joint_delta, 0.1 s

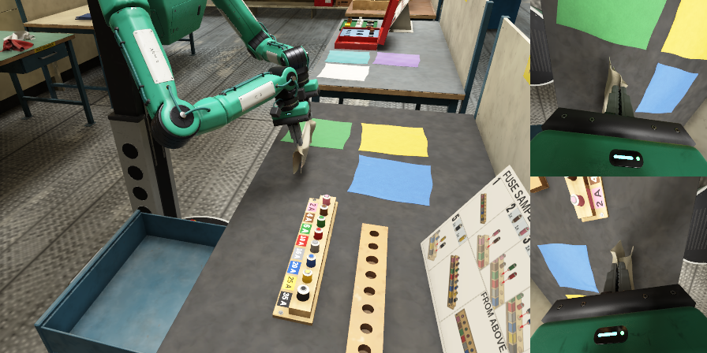R joints 33 28 -63 105 28 -88 -30, 515 -96 960, 25 1 -97, -97 -3 -25, 2. L joints 26 26 -55 106 23 -90 -33, 510 105 961, 26 0 -96, 96 2 26, 2. Torso joints 886. Base. Camera 739 -1208 1555, -24 81 -54, 96 27 -3

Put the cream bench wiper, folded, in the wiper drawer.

R499503500503499501501498 L500498498501496497503498 B496487500
